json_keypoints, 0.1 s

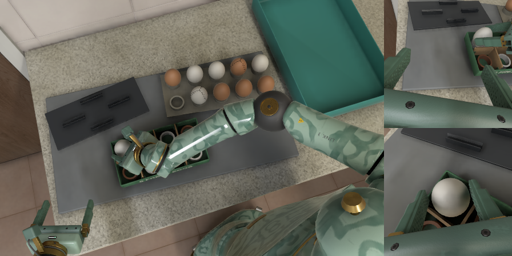R 532 175 75, 64 31 -70, 44 -90 0, 58. L 449 364 172, 69 -48 -54, -57 -82 0, 100. Base. Camera 188 166 1044, 27 -19 -94, -58 -81 0
{"right": {"points": [455.2, 136.9, 158.9, 515.5, 209.5, 75.1, 549.5, 139.5, 75.1]}, "left": {"points": [365.5, 421.9, 236.4, 414.1, 314.4, 172.2, 482.9, 413.1, 171.9]}, "base": [0.0, 0.0, 0.000]}

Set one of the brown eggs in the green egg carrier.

{"right": {"points": [454.6, 133.1, 181.4, 514.8, 205.7, 97.6, 548.9, 135.7, 97.6]}, "left": {"points": [365.3, 422.1, 236.3, 413.9, 314.6, 172.1, 482.8, 413.2, 172.0]}, "base": [0.1, -0.2, 0.000]}
